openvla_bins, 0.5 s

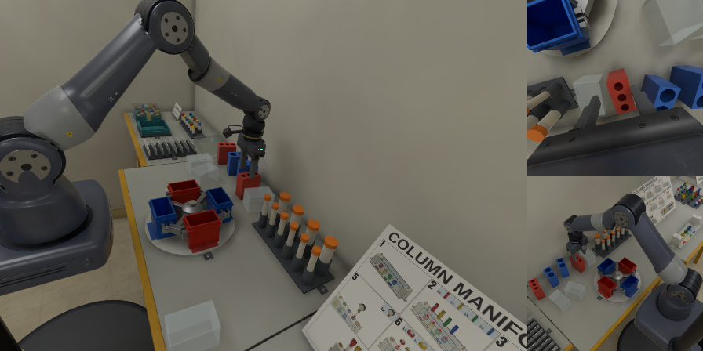R -57 -20 905, -16 85 50, -53 -50 69, 58. Base. Camera 1363, 15 -85 -50

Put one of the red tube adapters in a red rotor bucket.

134 128 141 128 128 128 134 128 128 128
